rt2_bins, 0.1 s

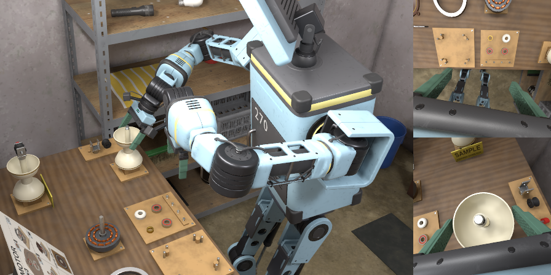R 447 -344 156, 57 8 -82, 14 -99 0, 110. L 367 -2 298, 0 0 -100, 0 -100 0, 110. Base. Camera 689 1052 1199, -29 -75 -59, -95 32 6

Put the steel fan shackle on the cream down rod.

0 126 128 131 128 128 128 0 128 128 128 128 128 128 0 128 128 128
